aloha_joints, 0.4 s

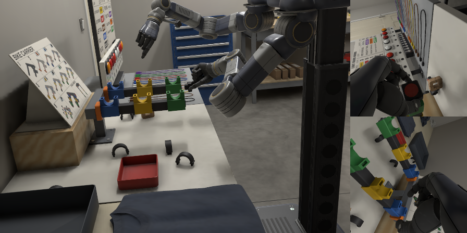R joints 49 83 -62 83 98 -74 -69, 580 -191 295, 50 -1 -87, 1 100 0, 33, tips 15 14 124, 15 79 125, 6 44 74, -10 40 66, -22 39 60. L joints 7 50 -96 112 -11 -70 -1, 394 -138 151, 87 0 -49, -1 100 -1, 20, tips 16 -22 124, 16 -69 126, 7 -45 63, -10 -43 56, -22 -42 51. Torso joints 575. Base. Camera 507 1362 560, -2 -94 -34, -100 5 -8
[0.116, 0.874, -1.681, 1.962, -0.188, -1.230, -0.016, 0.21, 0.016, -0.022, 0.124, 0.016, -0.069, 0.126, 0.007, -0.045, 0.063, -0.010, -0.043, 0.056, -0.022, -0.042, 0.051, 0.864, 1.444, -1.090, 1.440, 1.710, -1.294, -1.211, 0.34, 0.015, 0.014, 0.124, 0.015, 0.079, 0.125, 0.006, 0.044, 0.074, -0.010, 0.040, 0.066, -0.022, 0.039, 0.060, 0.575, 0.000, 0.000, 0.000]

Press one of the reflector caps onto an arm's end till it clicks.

[0.120, 0.891, -1.680, 1.951, -0.175, -1.216, -0.036, 0.05, 0.017, -0.044, 0.118, 0.019, -0.047, 0.119, 0.007, -0.045, 0.063, -0.010, -0.043, 0.056, -0.022, -0.042, 0.051, 0.864, 1.444, -1.090, 1.440, 1.710, -1.294, -1.211, 0.34, 0.015, 0.014, 0.124, 0.015, 0.079, 0.125, 0.006, 0.043, 0.073, -0.010, 0.040, 0.066, -0.021, 0.039, 0.060, 0.575, 0.000, 0.000, 0.000]
